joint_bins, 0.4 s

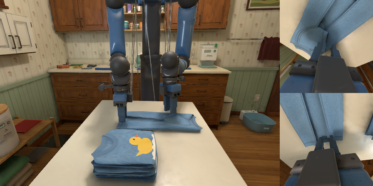R joints -15 16 84 0 -100 -76, 516 -99 868, 0 0 -100, 100 2 0, 23. L joints -19 3 104 -5 -102 -40, 450 110 882, 10 6 -99, -84 -53 -11, 36. Torso joints 748. Base. Camera 1073 35 1180, -94 -10 -33, -10 99 -1

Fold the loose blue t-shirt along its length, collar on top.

129 133 120 133 115 128 55 132 132 126 139 117 126 105 128 128 128 128
